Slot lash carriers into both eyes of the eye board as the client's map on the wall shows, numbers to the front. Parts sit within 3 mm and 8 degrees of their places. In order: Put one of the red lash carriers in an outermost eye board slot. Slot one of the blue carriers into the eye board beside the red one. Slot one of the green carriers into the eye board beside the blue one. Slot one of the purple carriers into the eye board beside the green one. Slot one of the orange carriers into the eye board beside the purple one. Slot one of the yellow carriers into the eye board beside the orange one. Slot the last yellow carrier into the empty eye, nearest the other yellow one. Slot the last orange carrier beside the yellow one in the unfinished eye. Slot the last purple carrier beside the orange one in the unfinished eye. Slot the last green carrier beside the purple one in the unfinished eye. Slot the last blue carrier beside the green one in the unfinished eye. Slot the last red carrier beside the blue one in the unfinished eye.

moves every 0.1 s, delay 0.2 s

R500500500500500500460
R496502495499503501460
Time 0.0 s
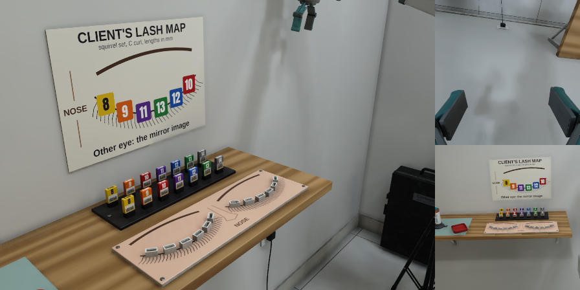C522 R566534569485599504446495416096e590486549

R489506486498507502460
R480511475495513503460
R472515464492519504460
R466518456490524505460
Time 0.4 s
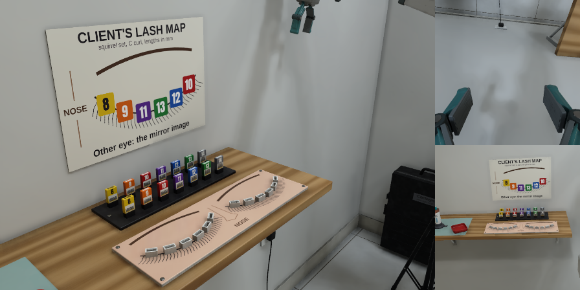C522 R564535565483599503441492420073e589487546

R463520450489526505464
R460521447488527504500
R459521445487527504500
R459521445487527503500
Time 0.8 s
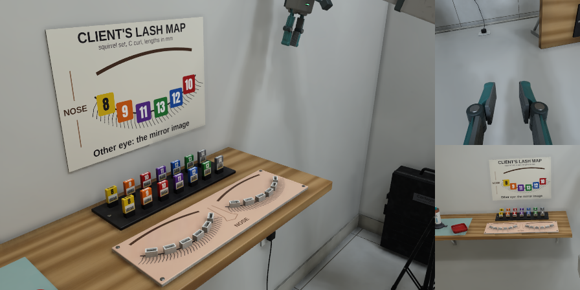C522 R552542550479598497422481440023e582493535

R459521444486527502500
R460522444486527501500
R459522444485527501500
R459521444485526500500
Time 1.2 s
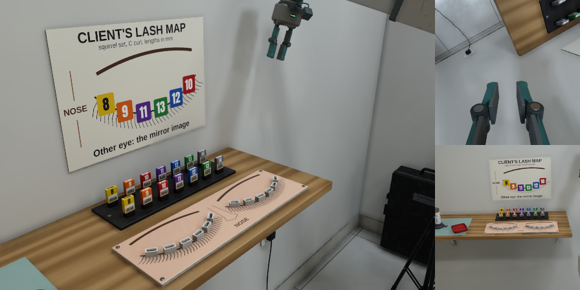C522 R539548533474596490409472469023e573500523

R459522445485526499500
R458522445484526499500
R458522445484526498500
R458523446484526497500
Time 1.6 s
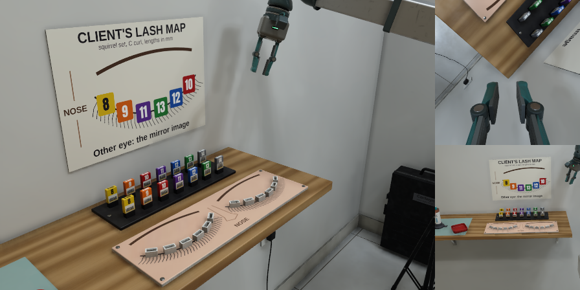C522 R526555515471594482404470501023e563507511

R458524447484525496500
R457524448483525495500
R456525448483525495500
R458524452483525494500
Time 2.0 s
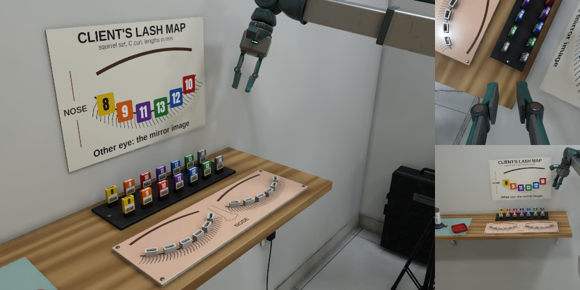C522 R513563498468591474408477532023e552515500

R460523455483524493500
R466520463485522493500
R472516471487518494500
R481511480491512496500
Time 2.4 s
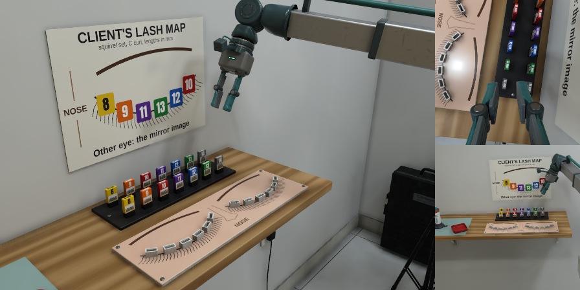C522 R500570483467588467419492559023e541523491

hold
hold
R499501499499501500500
hold
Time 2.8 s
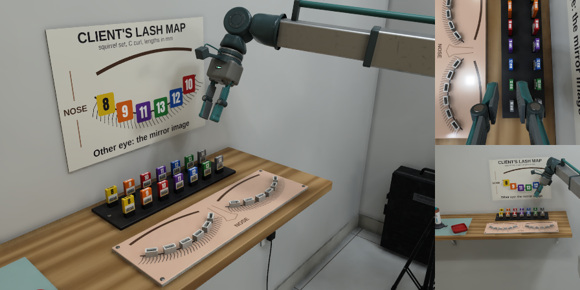C522 R495573478467587463426500567023e537527489

hold
R499500499
R493501494
R486504486
